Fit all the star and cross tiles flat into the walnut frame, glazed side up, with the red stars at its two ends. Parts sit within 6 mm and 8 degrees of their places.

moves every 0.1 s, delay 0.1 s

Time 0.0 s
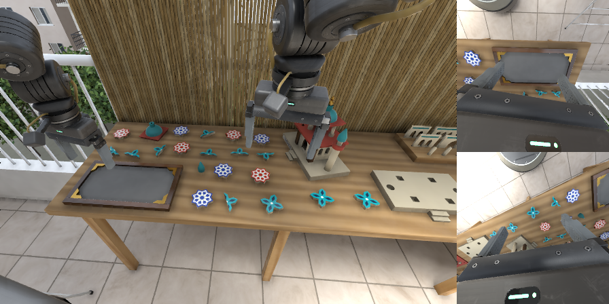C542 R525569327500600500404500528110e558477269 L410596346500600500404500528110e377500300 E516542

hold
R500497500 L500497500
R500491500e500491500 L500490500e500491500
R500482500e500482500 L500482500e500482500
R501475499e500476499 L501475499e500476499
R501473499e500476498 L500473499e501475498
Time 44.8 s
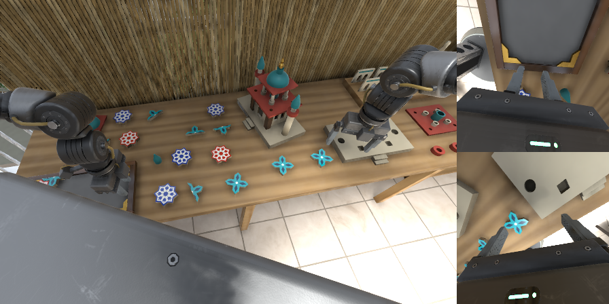C557 R597642346500600500597500475110e616542295 L427649314500600500497500600036e375558326 E517557

L567499509500504500500e584495558
L567499508500504500500e586496545
L569500507500504500500
L569500505499504499500e581494523
L568500504500505499500e580489515
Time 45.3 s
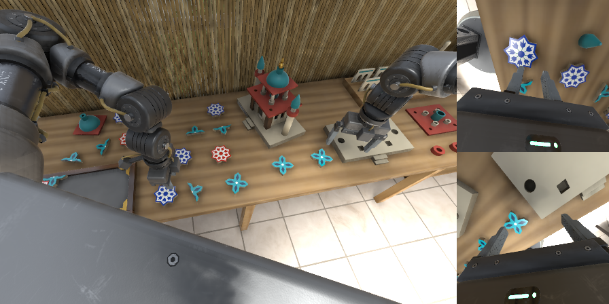C557 R597642346500600500597500475110e616542295 L462649318500600500504500600036e419555349 E517557

L568499503500505500500e575492509
L568499501500504500500e570497502
L568500500500504499500e564499497
L563506499500504499500
L555511498500504499500
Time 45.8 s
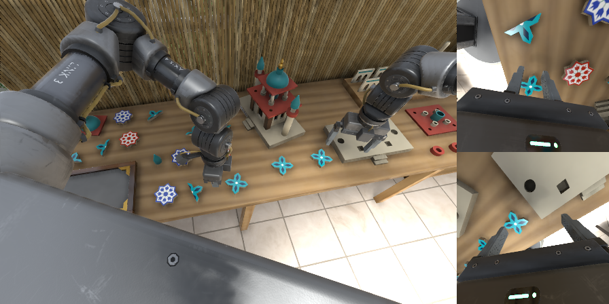C557 R597642346500600500597500475110e616542296 L497650319500600499512501599036e455554349 E517557

L539513498
L524513499
L511510500501501500500
L503505500
L500502500
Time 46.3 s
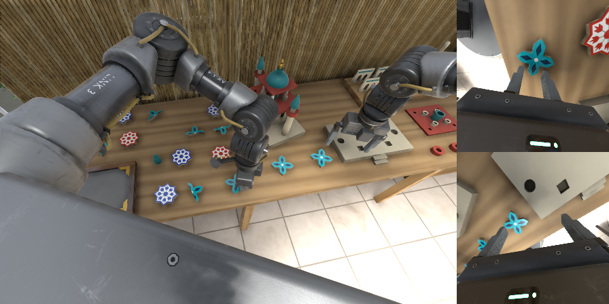C557 R597642346500600500597500475110e616542296 L512655319500600500516500599036e466559346 E517557

hold
L499500500
hold
hold
L500502501
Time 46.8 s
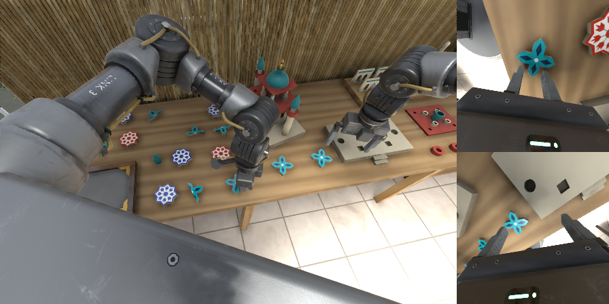C557 R597642346500600500597500475110e616542296 L512656319500600500516500599036e466559346 E517557

L499504501
L499507500
L500508500500500500476
L500506500
hold
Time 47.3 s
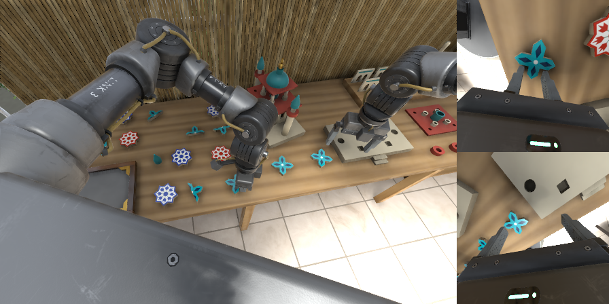C557 R597642346500600500597500475110e616542296 L512659319500600500516500599036e466562346 E517557

hold
hold
hold
L500498500
L500493500
L499486500
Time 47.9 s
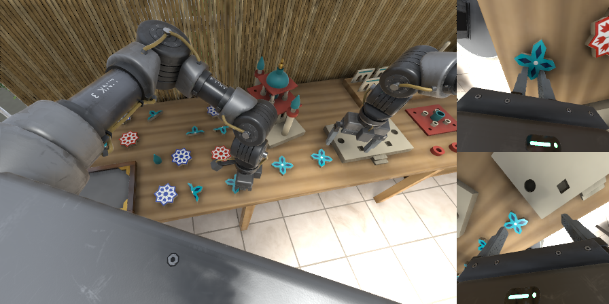C557 R597642346500600500597500475110e616542296 L512658319500600500516500599021e465561346 E517557

L492480500499499500500
L483477501
L466478504500498500500e468480509
L451482506500496500500e453482510
L440490506500494500500e443489508
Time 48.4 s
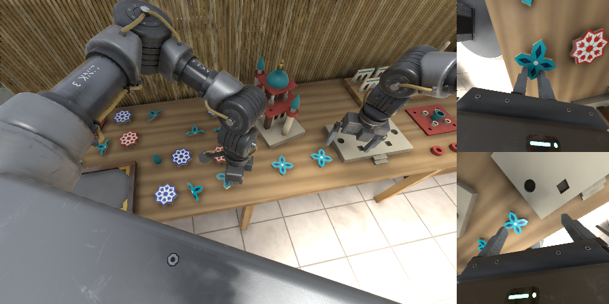C557 R597642346500600500597500475110e616542296 L499647321501600500512500599021e452552350 E517557

L436497505500494500500e439496503
L435500503500493501500
L436499502500493501500
L435500500500492501500
L436500500500492500500
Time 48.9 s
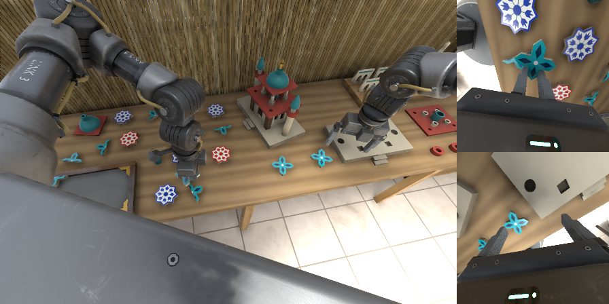C557 R597642346500600500597500475110e616542296 L466647322500600500500500600021e418552349 E517557

L436500498500492500500
L436500497500492500500e425496468
L436500495500493501500
L437499494500493501500
L438499493500494500500
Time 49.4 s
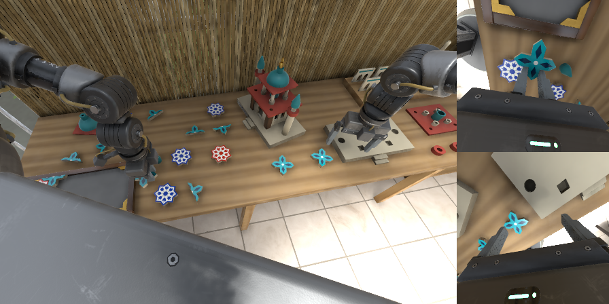C557 R597641346500600500597500475110e616541295 L433646320500600500486500599021e379550330 E517557

L436500492500495500500
L435500490
L437500489
L437500487500499501500
L439500486
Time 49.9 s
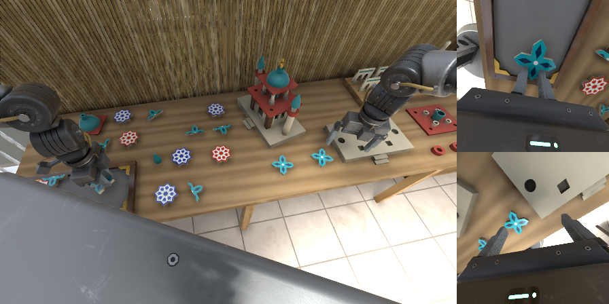C557 R597641346500600500597500475110e616541295 L400646315501600500481500598021e350552291 E517557

L438500485e480501430
L438500484e486495435
L443503484
L450506485
L464510489
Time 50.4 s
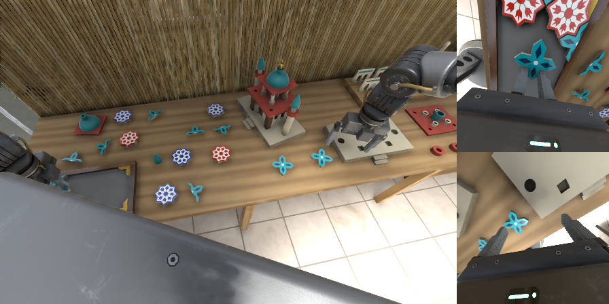C557 R597642346500600500597500475110e616542296 L370648308501600500481500598021e344552260 E517557

L478511493
L490509497
L497505500
L500502500
hold
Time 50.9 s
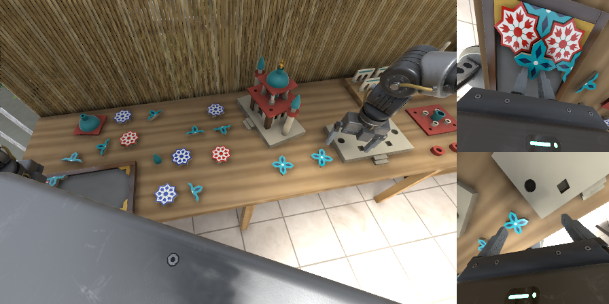C557 R597642346500600500597500475110e616542296 L364652306500600500481500598021e344552258 E517557

hold
L501500500
L501501500500501500500
L501502501
L500504500
L500505500
L500506500
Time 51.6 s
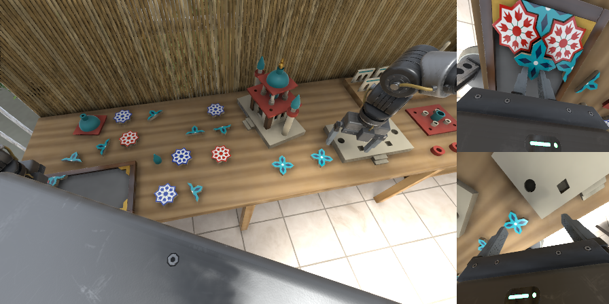C557 R597642346500600500597500475110e616542296 L364653306500600500482500598021e344552259 E517557

L500505500
L500505500
L501504499
L501503500
L500502500500500500510
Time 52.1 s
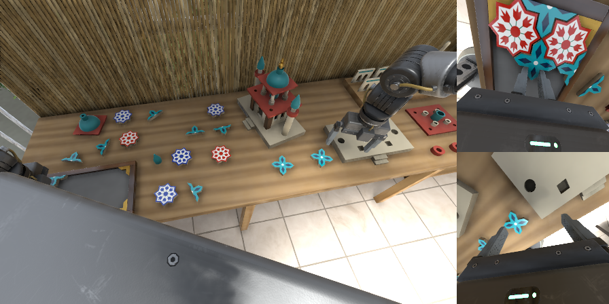C557 R597642346500600500597500475110e616542296 L364656306500600500482500598021e344552260 E517557

L500501500500500500509
hold
hold
hold
hold
L500493500
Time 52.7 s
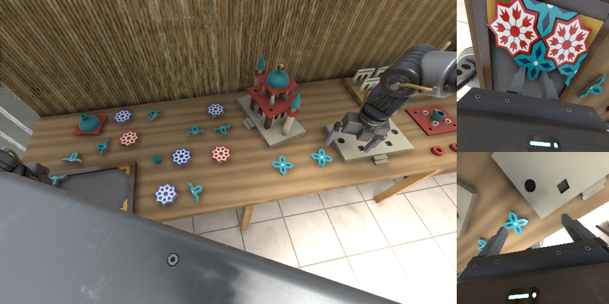C557 R597642346500600500597500475110e616542296 L364656306500600500482500598030e344552260 E517557

L500486501500501500539e500501493
L502482506500502500500
L506483515500503500500
L512489530500506500500
L517496544500509500500
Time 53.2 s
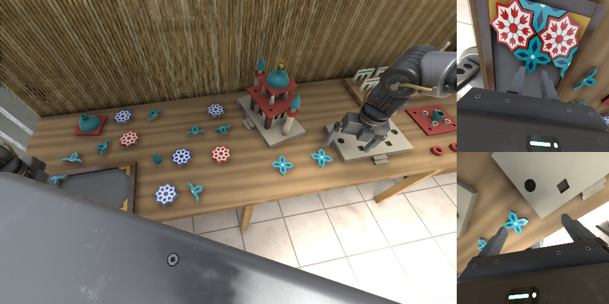C557 R597642346500600500597500475110e616542296 L366649310500600500486500599030e344552264 E517557

L520500553499511500500
L521501556499511500500
L521500557500511500500
L521499557501512500500
L522499557501512500500
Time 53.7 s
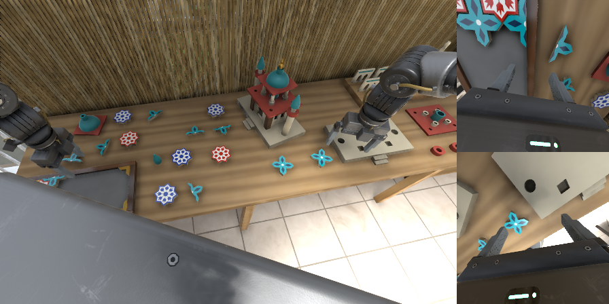C557 R597642346500600500597500475110e616542295 L376649337500600499505501600069e351552293 E517557

L522500557500512500500e528500554
L522500558500512500500e532499551
L521499558501511500500e535497549
L521499557501512501500e539500548
L521500555501512501500e542502544
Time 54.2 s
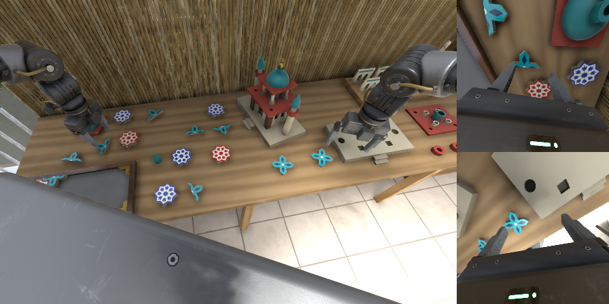C557 R597642346500600500597500475110e616542295 L387649367501600499526501597069e369552320 E517557

L520506552500511500500e546507542
L517511546500509500500e546510536
L512513534501506500500e537510527
L507512520501504500500e525508516
L502509509e512508506
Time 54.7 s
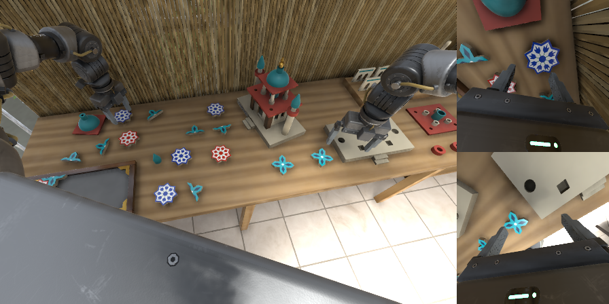C557 R597642346500600500597500475110e616542295 L396653390501600499541501591069e389556336 E517557

L500506502e504506503
hold
hold
hold
hold
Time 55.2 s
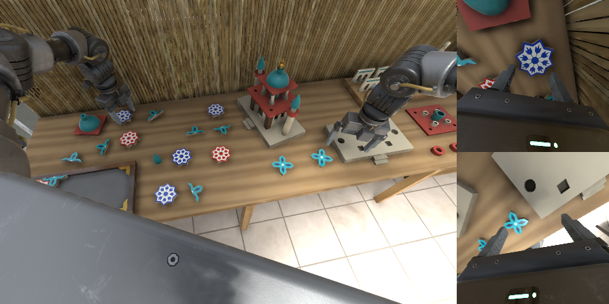C557 R597642346500600500597500475110e616542296 L396655392500600499542500591069e390557337 E517557

L500502499
L500504499
L500507499
L500508499500500501476
L500506499
L500502500500500500500
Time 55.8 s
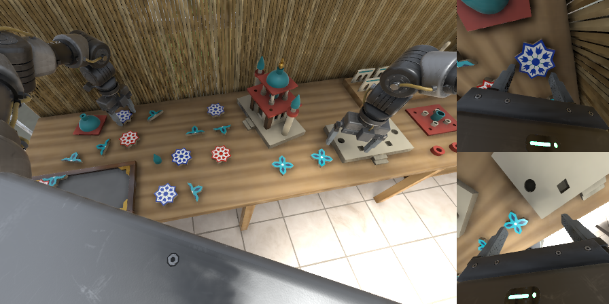C557 R597642346500600500597500475110e616542296 L397658391500600499542501591067e391559338 E517557

L500500500
hold
hold
L500499500
L500493500
L500486499
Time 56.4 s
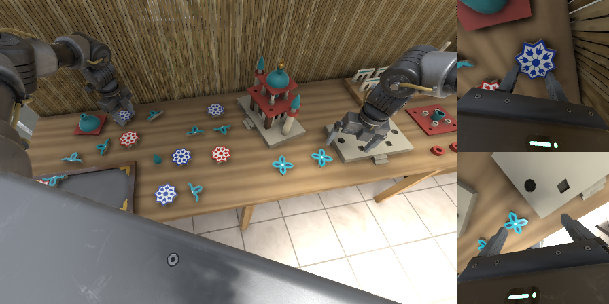C557 R597642346500600500597500475110e616542295 L396658391500600499542501591054e391559337 E517557

L501479492500498500500
L502476482500496500500
L502477466500493500500
L500482451500490500500
L497490442500488500500
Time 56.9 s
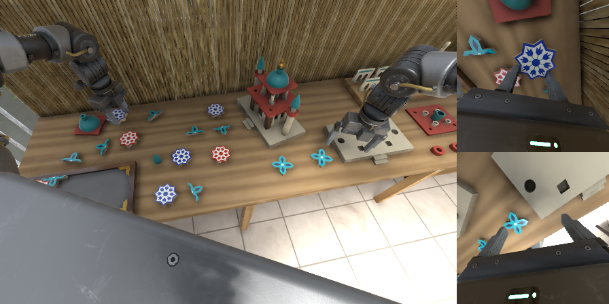C557 R597642346500600500597500475110e616542295 L397647378500600500533500594054e376552327 E517557

L494496440500487499500
L490499440499486499500
L487500441499486500500
L482500442499486500500
L478501442499486500500
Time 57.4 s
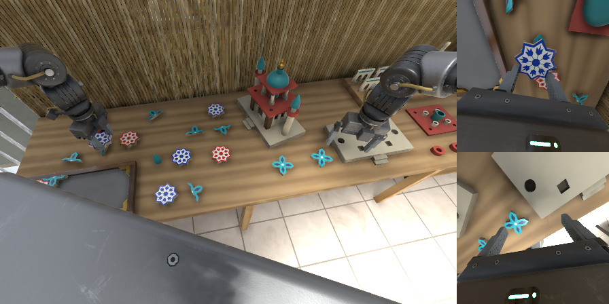C557 R597642346500600500597500475110e616542295 L391646348500600500510500600054e357552305 E517557

L473500444499486499500
L470500446500486500500
L469503452500487500500e481500445
L471507459500489500500e487501451
L477510470499492500500e492502465
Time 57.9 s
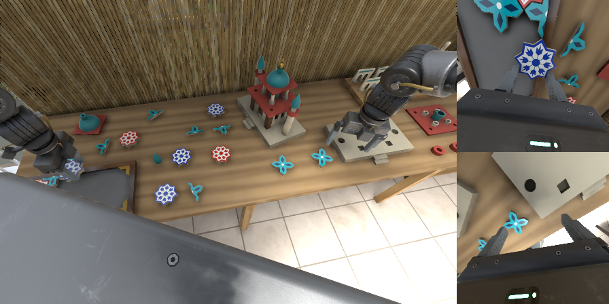C557 R597641346500600500597500475110e616541296 L376647322500600500486500599054e346551277 E517557

L485511482499495500500
L492509492
L498505498
L500502500
hold
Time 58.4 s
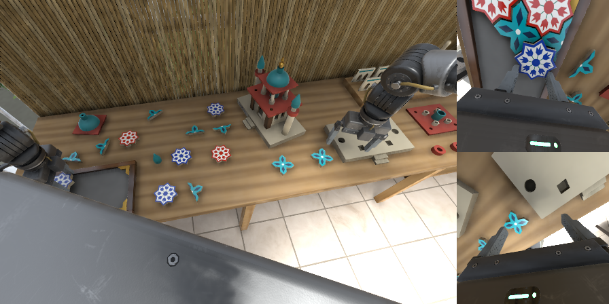C557 R597641346500600500597500475110e616541295 L372651317500600499482501598054e345551273 E517557

hold
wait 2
L501501500500499500500
L501502500
L501504500
L501505500
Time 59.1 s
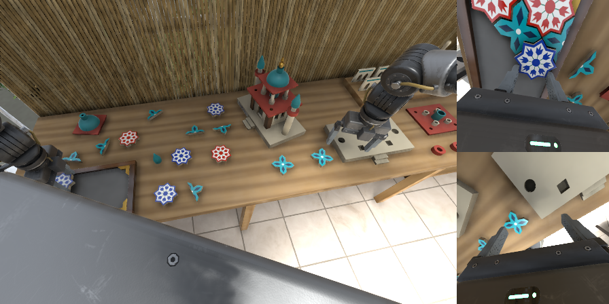C557 R597641346500600500597500475110e616541295 L372652317501600499481501598054e345551273 E517557

L500506500
L500505500
L500505500
L500504500
L500503500
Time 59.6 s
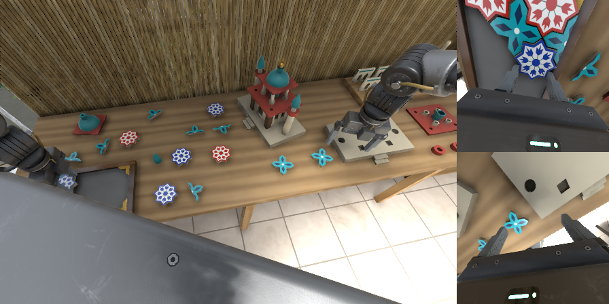C557 R597641346500600500597500475110e616541295 L373655317501600499481501598054e345552275 E517557

L500502500501500500510
L500501499500500500509
L500501499500500500500
L500501500
L500500500500500500500
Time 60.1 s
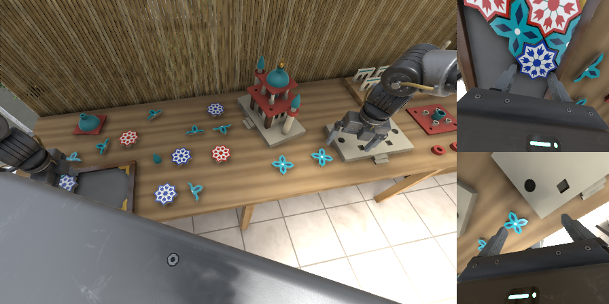C557 R597641346500600500597500475110e616541296 L373656317500600500481500598063e345552275 E517557

hold
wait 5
L500499500
L500493500
L501486501500500500461
L506480505
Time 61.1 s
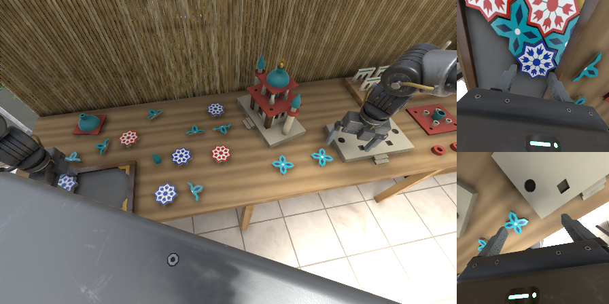C557 R597641346500600500597500475110e616541295 L373653317500600499481501598063e345551274 E517557

L513477510
L526476520500499500500
L537478530
L545486536499499500500
L549495536499499500500
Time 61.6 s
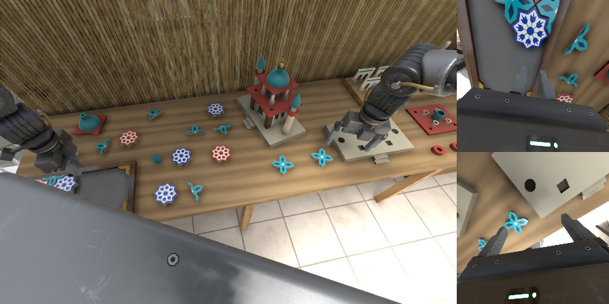C557 R597641346500600500597500475110e616541296 L387642329500600499480501598024e349551288 E517557

L551499536500499500500
L551500534500499500500
L552500533500498500500e534499554
L552500532e538497551
L552499531e542496549
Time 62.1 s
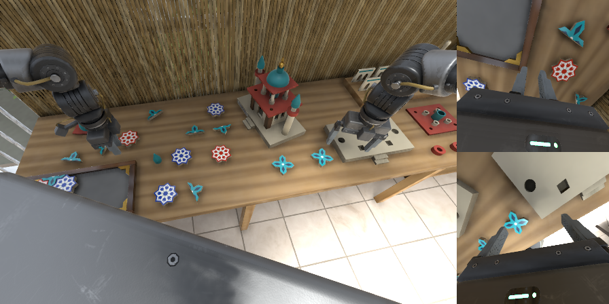C557 R597641346500600500597500475110e616541295 L413642346500600499477501597024e366552317 E517557

L554500529500499500500e545495545
L554499528e548494542
L554499527500498500500e549496536
L555500526
L555500524501499499500e550497528
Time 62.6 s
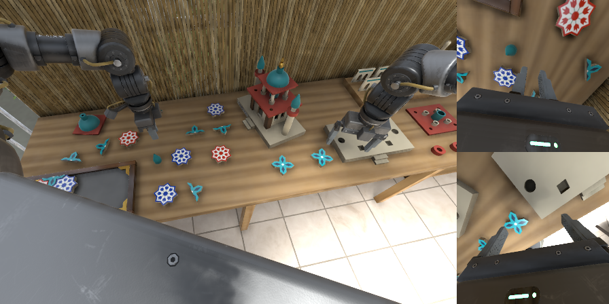C557 R597641346500600500597500475110e616541295 L441642361500600499475501597024e391550338 E517557

L556499523501499499500e554492527
L556499522e555494523
L557500521500499500500e557500520
L558502520500498500500e559503515
L559508519e561508511
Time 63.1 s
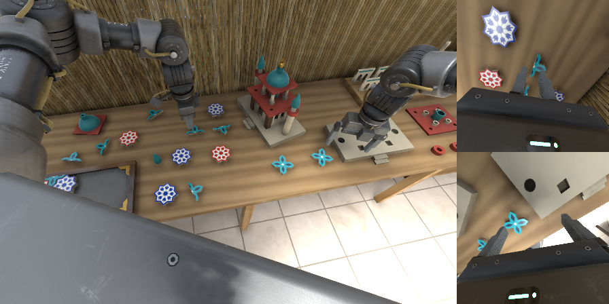C557 R597641346500600500597500475110e616541295 L471642372500600499473501596024e421548349 E517557

L558518517501499500500
L554522515501499500500
L548521513
L535519508
L522515505500499500500
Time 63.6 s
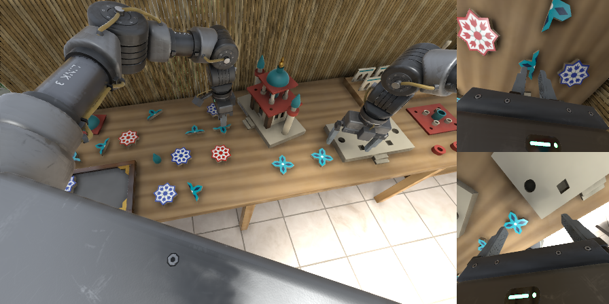C557 R597641346500600500597500475110e616541295 L497651379500600499472501596024e450557350 E517557

L509510503
L502506501
hold
hold
hold
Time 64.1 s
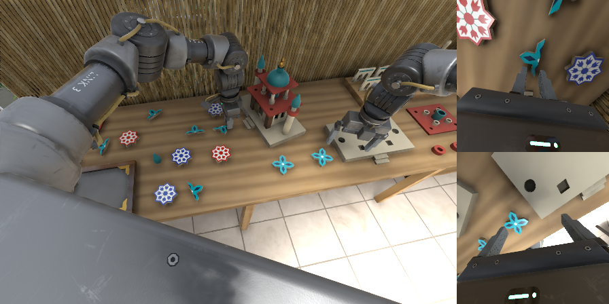C557 R597641346500600500597500475110e616541295 L499654380500600499471501596024e454559349 E517557

L499502501
L498504501
L498507500
L499508500500500500476
L500506500
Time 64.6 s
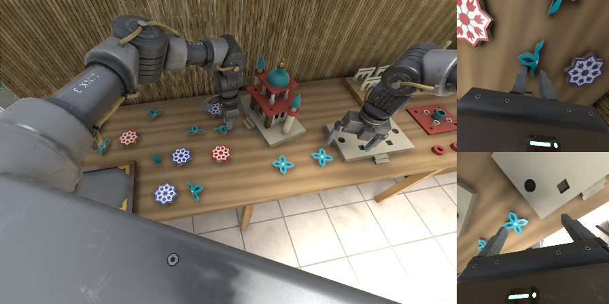C557 R597641346500600500597500475110e616541295 L499657380500600499471501596023e454561349 E517557

hold
hold
L500499500
L500493500
L499486499
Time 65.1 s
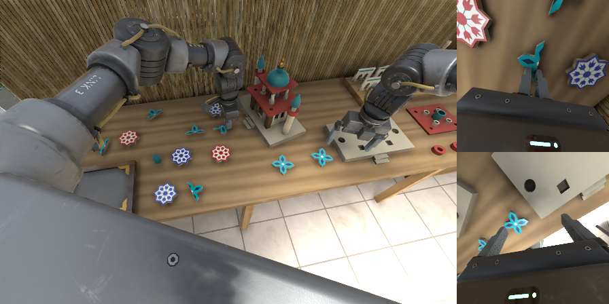C557 R597641346500600500597500475110e616541295 L499657380500600499471501596009e454561349 E517557

L493479496
L483476492500501500500
L467472486e455475505
L452471479500501500500
L443475474500502500500e433476498
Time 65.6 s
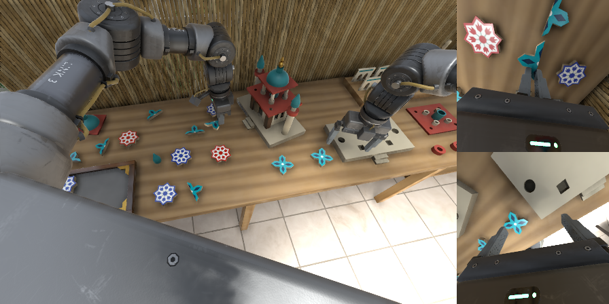C557 R597641346500600500597500475110e616541295 L486644375500600500472500596009e436551351 E517557

L439481472e432477493
L437490471499502500500e435483487
L438497471e437492483
L437501471499502500500e437498478
L438499473499502500500
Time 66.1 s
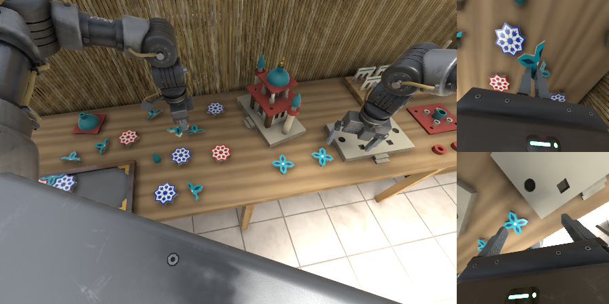C557 R597641346500600500597500475110e616541295 L455639361501600500475500597009e402544344 E517557

L437501472
L438500472499502501500
L437500471
L439500472500502500500
L438500472e448503448
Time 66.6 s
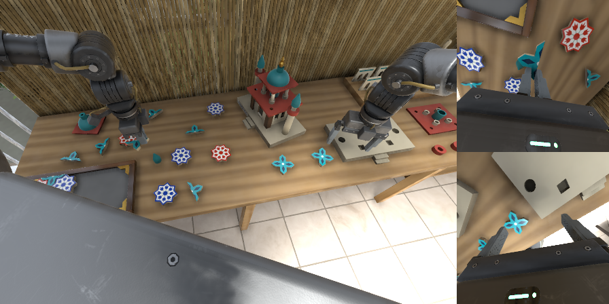C557 R597641346500600500597500475110e616541295 L423639346501600500478501598009e372545324 E517557

L438501472500502500500e455506445
L438507472e458511442
L439514472500502501500
L444518475
L451519478500501501500
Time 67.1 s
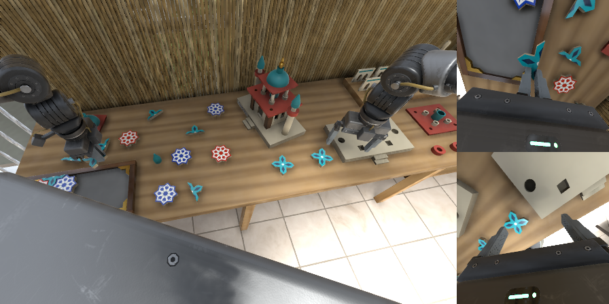C557 R597641346500600500597500475110e616541296 L392644333501600500481501598009e352551295 E517557

L464518483
L477514490500501500500
L490509496
L497505499
hold
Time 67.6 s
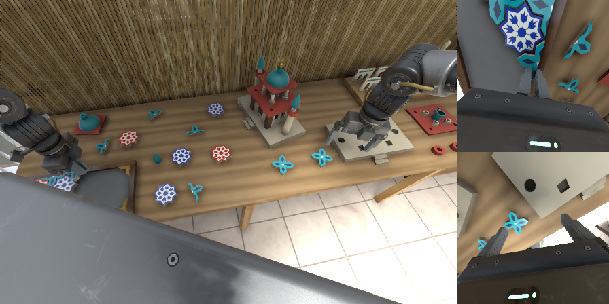C557 R597641346500600500597500475110e616541295 L381651328501600499482501598009e348553285 E517557

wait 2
L500500500
L500501500500499500500
L499503500
L499505500
L500505500
